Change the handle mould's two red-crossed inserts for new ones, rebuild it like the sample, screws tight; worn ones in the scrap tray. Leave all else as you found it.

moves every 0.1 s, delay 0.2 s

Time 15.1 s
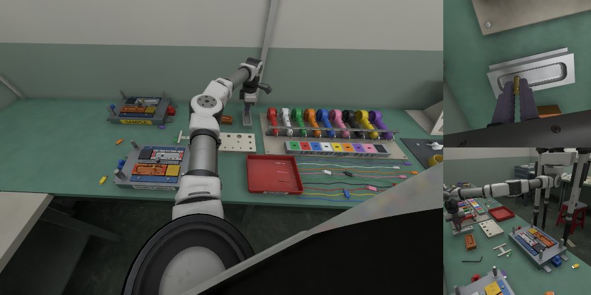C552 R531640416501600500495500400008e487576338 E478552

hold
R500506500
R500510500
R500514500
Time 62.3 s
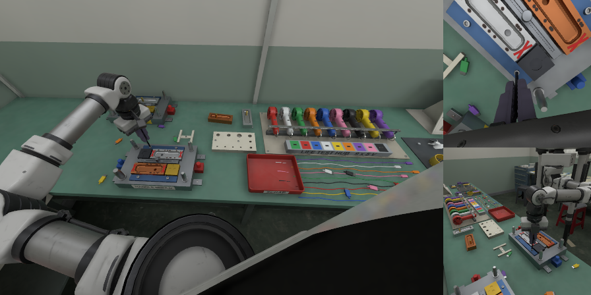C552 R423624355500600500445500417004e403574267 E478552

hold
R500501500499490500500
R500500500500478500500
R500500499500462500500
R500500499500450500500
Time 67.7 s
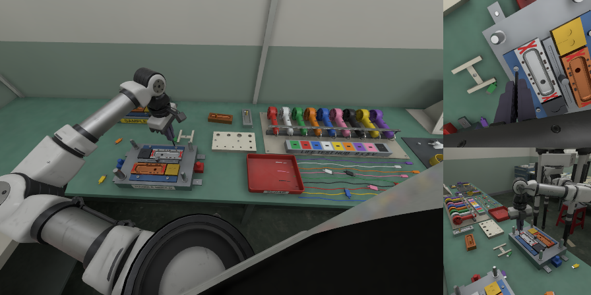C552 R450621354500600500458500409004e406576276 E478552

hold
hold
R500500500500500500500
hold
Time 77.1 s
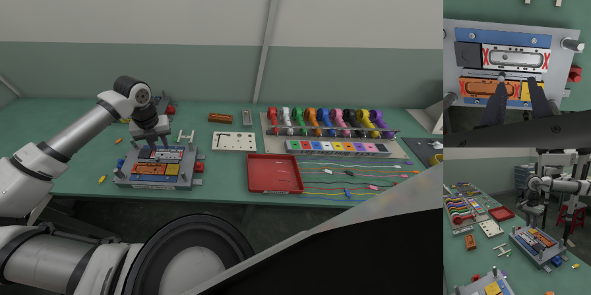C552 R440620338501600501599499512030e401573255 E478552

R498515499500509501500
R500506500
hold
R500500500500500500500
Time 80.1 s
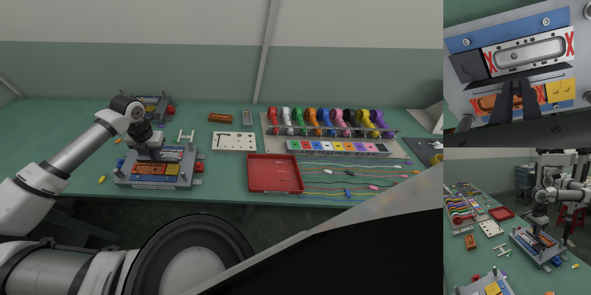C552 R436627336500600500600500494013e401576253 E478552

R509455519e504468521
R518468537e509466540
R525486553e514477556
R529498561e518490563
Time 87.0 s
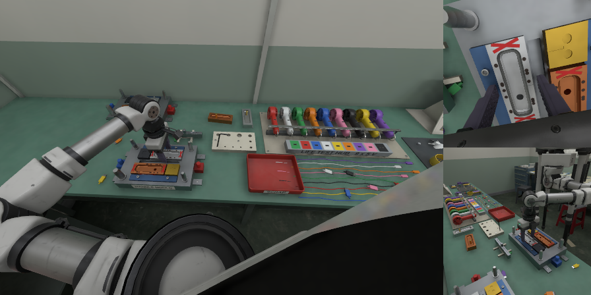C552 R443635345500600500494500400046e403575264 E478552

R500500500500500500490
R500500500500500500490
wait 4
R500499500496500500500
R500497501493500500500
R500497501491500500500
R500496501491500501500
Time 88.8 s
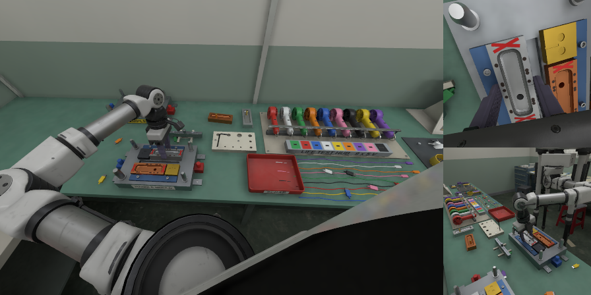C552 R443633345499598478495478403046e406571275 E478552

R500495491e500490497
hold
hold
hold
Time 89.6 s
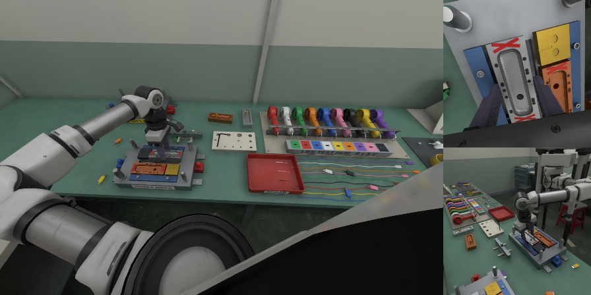C552 R443632342499597477495477403046e406567273 E478552

R500482496503500500500
R500476498506501500500
R500466499506504500500
R504460501504508500500
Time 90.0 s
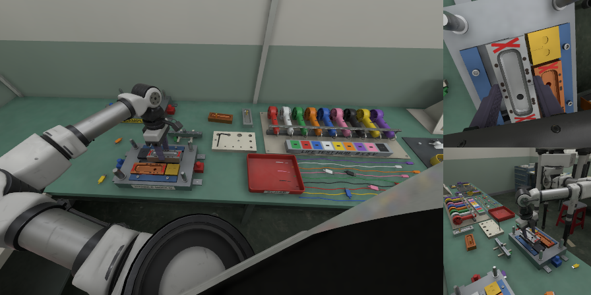C552 R443627341499598481494481402046e405564270 E478552

R522461499503514500500
R543468495503520499500
R560482493503523499500
R566492493502523499500
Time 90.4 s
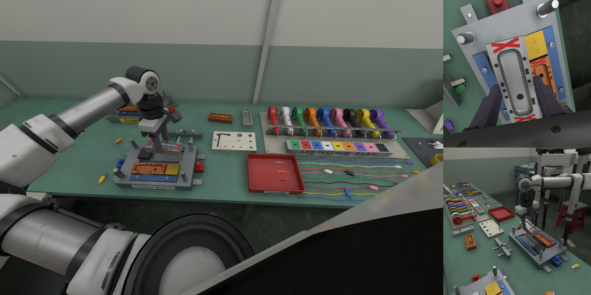C552 R451614340497599486476486404046e406558271 E478552

R570497492502523499500
R570497492502523499500
R570497492502523499500
R571498492501523498500
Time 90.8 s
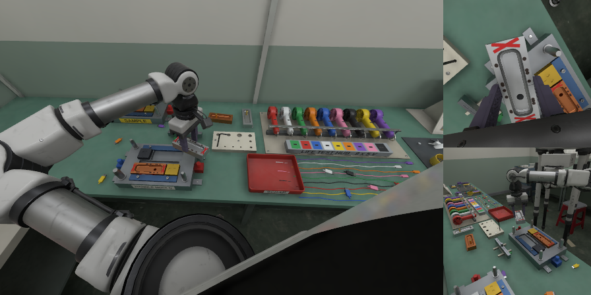C552 R481612337494599492443490418046e412556284 E478552

R571498492501523498500
R571497492502523498500
R571497492502523498500
R571497491501523497500
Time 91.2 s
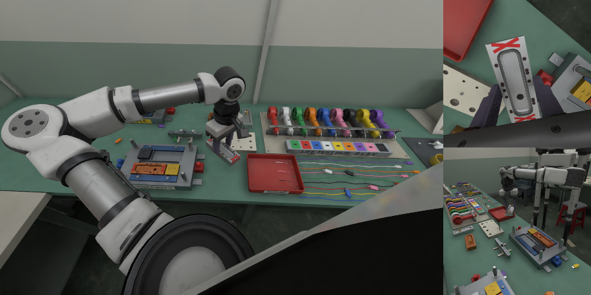C552 R506612334494600495422492437046e425555304 E478552

R571497491501523497500
R571497492501523497500
R571499492501524498500
R568504492501524498500
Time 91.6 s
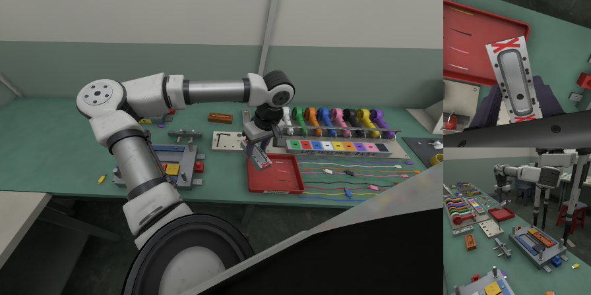C552 R534612330496600498406496466046e446555322 E478552

R555517493500522497500
R539528495500519497500
R521532498500514498500
R510527500500509499500
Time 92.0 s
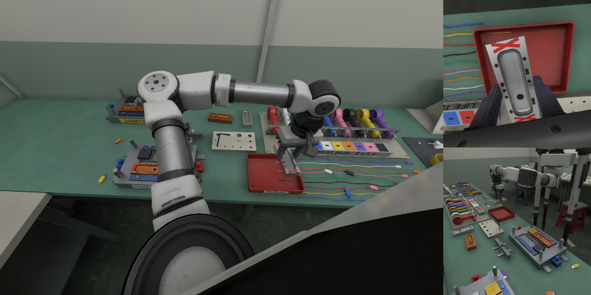C552 R557619327499600500400499496046e467559332 E478552

R502515501500505500500
R500504500
hold
R500497500
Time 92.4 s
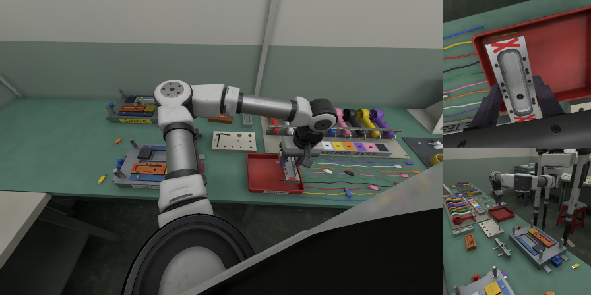C552 R559627327499600500400499505046e469563334 E478552

hold
hold
R499508501500500499500
R498520502
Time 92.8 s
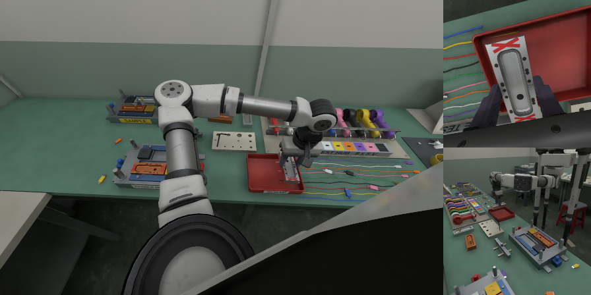C552 R559627327499600500400499505046e469563334 E478552

R498528502
R499526501
R500519500
R500511499
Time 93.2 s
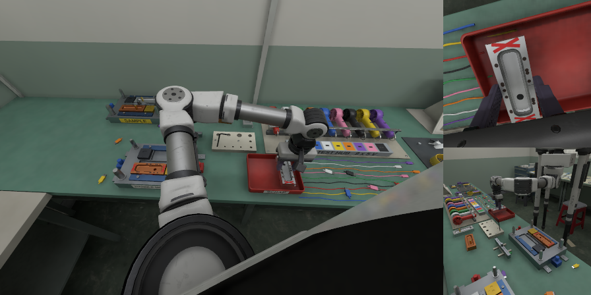C552 R559638328500600500400500505046e469569334 E478552

R500503500
hold
hold
R499502499500500500510
hold
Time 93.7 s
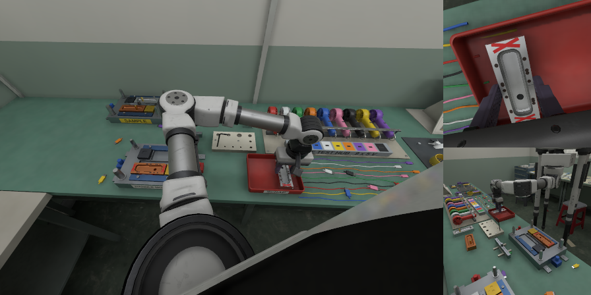C552 R559641328500600500400500505046e469571335 E478552

hold
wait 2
R500500500
hold
hold
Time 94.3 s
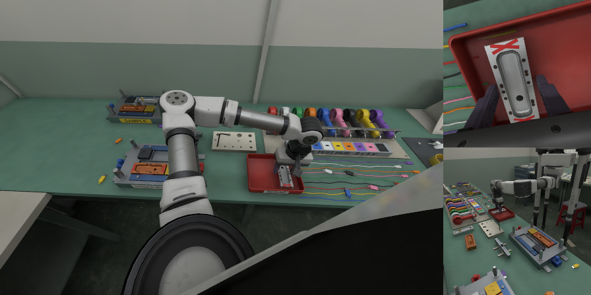C552 R559642328500600500400500505056e469571335 E478552

hold
R500490500
R500479500
R500467500
R499460501500500500504
R496453511e493482496
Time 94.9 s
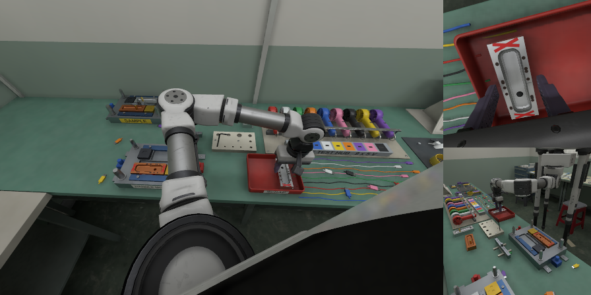C552 R559634328500600500400500505056e469567334 E478552

R492453523
R486469540
R482488554500499500500
R479499562
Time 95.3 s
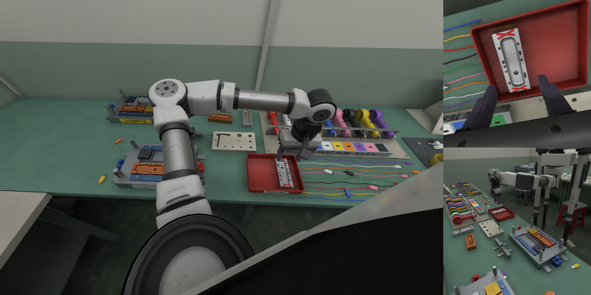C552 R557618334500600500400500505060e465560332 E478552

R479501563
R479500562
R479501562
R478501562
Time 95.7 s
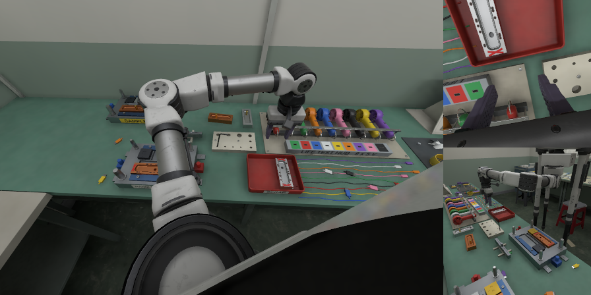C552 R549617358500600500400500504060e462562331 E478552

R479501562
R479500562
R480502562
R480508559
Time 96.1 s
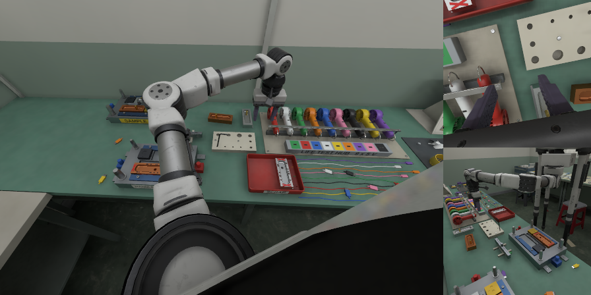C552 R540617383500600500400500504060e466564333 E478552

R482516554
R487528541
R492536526
R497537513501499500500
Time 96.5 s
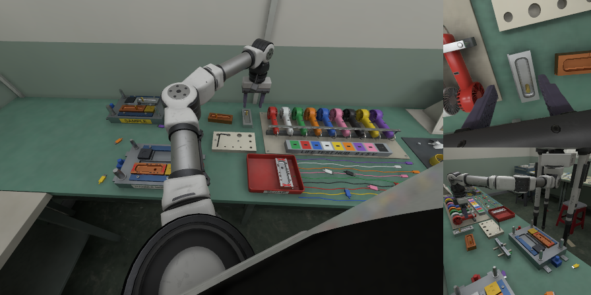C552 R532621406500600500400500504060e477568336 E478552

R499530505
R501518501
hold
hold
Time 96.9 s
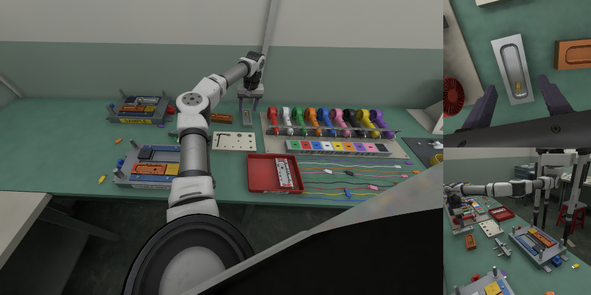C552 R531634411501600500400501504060e479574337 E478552

hold
R501508499
R503516498500501500500
R502520498
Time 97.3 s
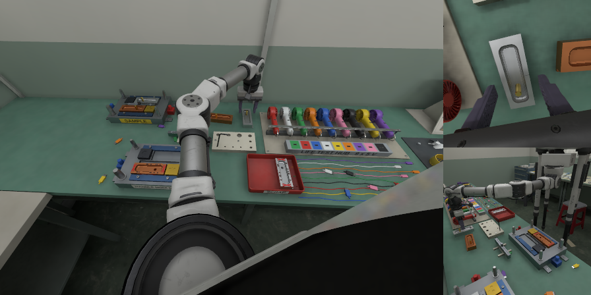C552 R531637411500600500400500504060e479575337 E478552

R502517500
R500511500
hold
hold
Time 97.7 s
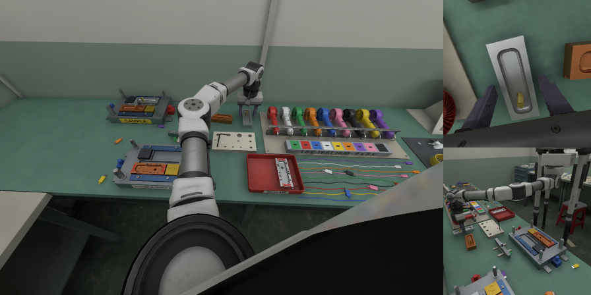C552 R532643410501600500400501504060e479578337 E478552

R500499500500500501460
R500500500500500501460
R500500500500500500460
hold
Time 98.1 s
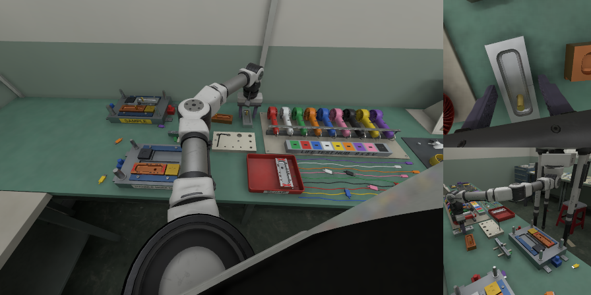C552 R532642410500600500400500504060e479578337 E478552

hold
R500500500500500500460
R500500500500500500490
R500500500500500500490
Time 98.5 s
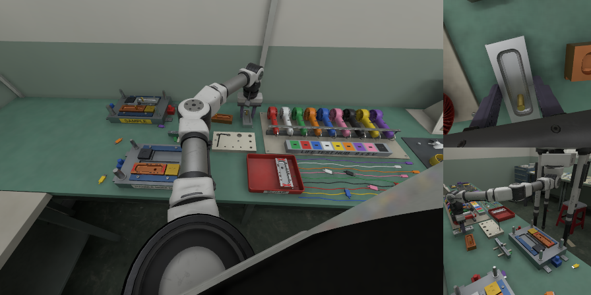C552 R532642411500600500400500504046e479578337 E478552

R500500500500500500490
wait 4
R500492500
R500483500500499500500
R500469500500497500500
R501457499500494501500
R499442499500490501500
R495435496500486501500
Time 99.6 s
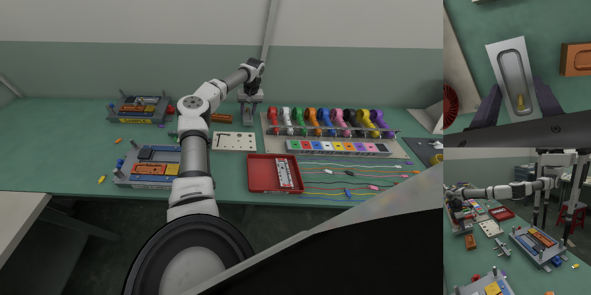C552 R531633410500600500400500500046e479573336 E478552

R480441486500482501500
R465455474500478502500
R452475465499477502500
R447488461499477502500
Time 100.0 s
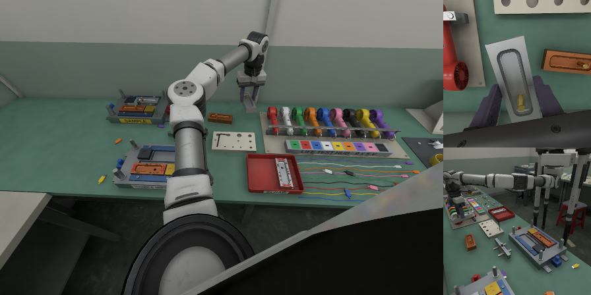C552 R522611403497600500404497472046e471562334 E478552

R445497459499478502500
R445498458499478502500
R445497458498478501500
R445497458498478501500
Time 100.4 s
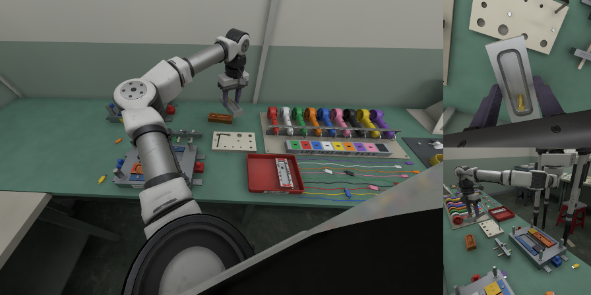C552 R500610387495600497417494444046e446558323 E478552

R445497458498478501500
R446498458498478501500
R445497458498478501500
R445497458498478501500
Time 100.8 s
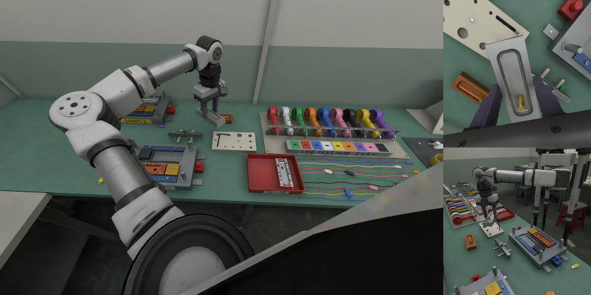C552 R481610373495600494435492424046e426556306 E478552

R445497458498478501500
R446498458498477501500
R447498458498477501500
R449501460498478500500
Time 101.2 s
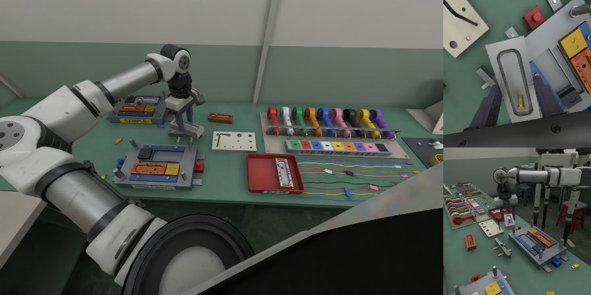C552 R457610354496599490466489407046e413555286 E478552

R462514469498481500500
R477528481498485500500
R491533493496490501500
R497529500495494502500
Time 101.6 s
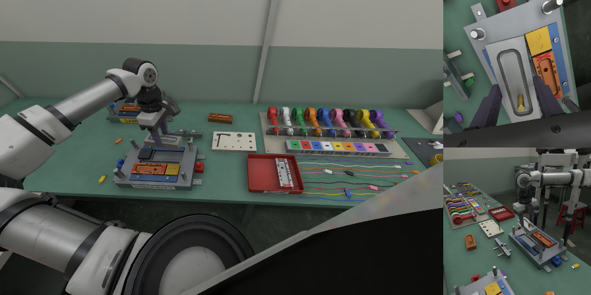C552 R443618343499599486490486401046e406557269 E478552

R500521502493497504500
R500515502492499504500
R500507501
hold
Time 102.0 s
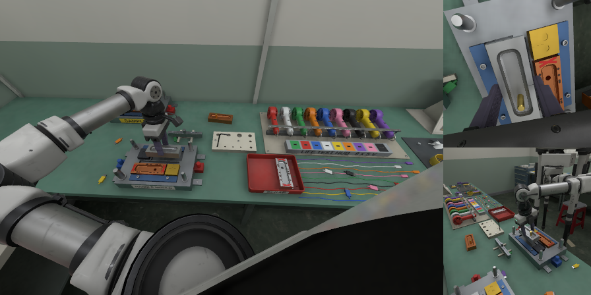C552 R443627343495597478494477403046e407560275 E478552

R501497500500500500500
hold
hold
hold
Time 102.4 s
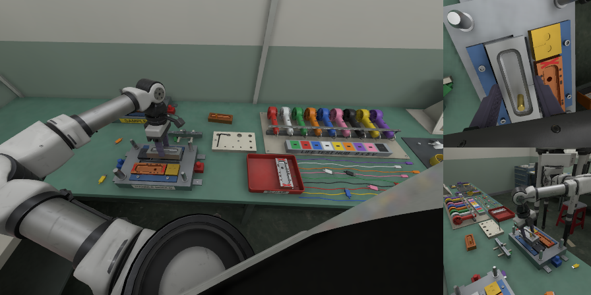C552 R443628344495597476495476403046e407561276 E478552

R499501500
R499506500499499500500
R500507500
R501503500
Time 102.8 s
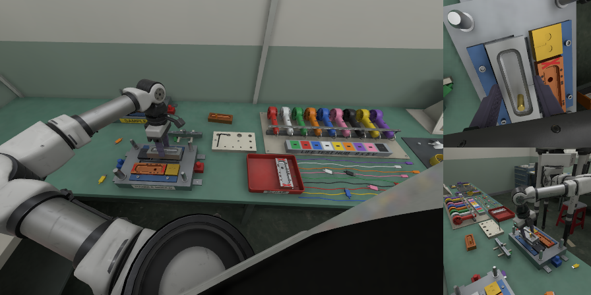C552 R443630344495597476495476403046e407562276 E478552

R502499500
R503497500
R502498500
R501499500500500499500
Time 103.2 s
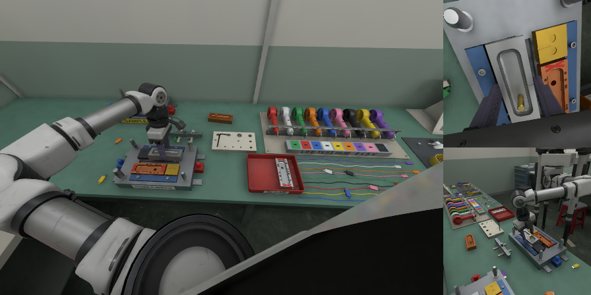C552 R443631344495597476495475403046e407562277 E478552

R500502500500500497500
R500503500499500496500
R499506500499500497500
R499506500
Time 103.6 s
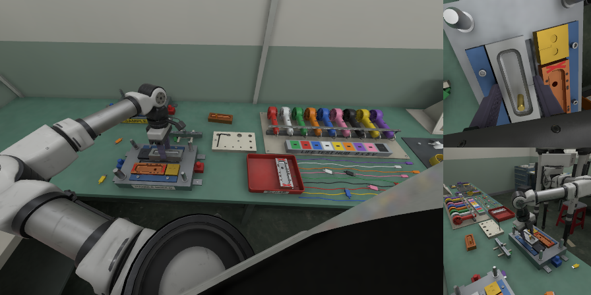C552 R443633344498597475495475403046e407564277 E478552

R500504499
hold
hold
R500502503
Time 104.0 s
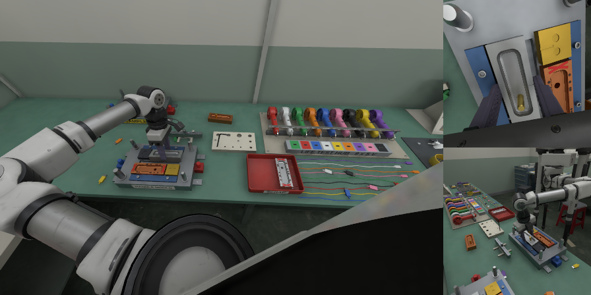C552 R443634344499597475494475403046e407565277 E478552

R500501506500500500500
R500500508501500500500
R500500509504500500500
R500500507506500500500e497507494
R500501504508500500500e495507488
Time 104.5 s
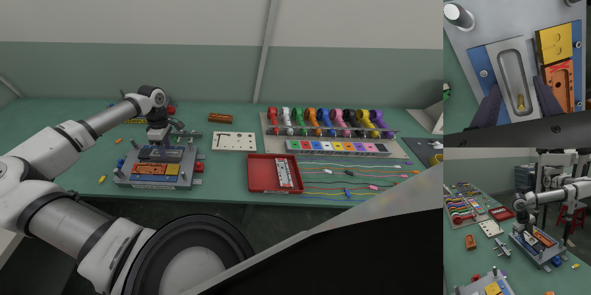C552 R443634346499597476494476403046e407565278 E478552

R500501503509500499500e494505484
R500502502510500499500
R500502501510500499500
R500503500509500499500
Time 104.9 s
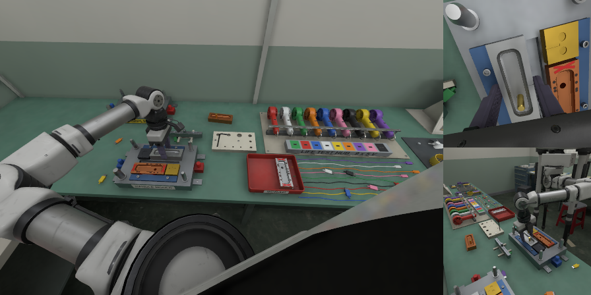C552 R443634346499599484494484401046e405567272 E478552

R499504499509500500500
R499505499508500500500
hold
R500503499501500500500
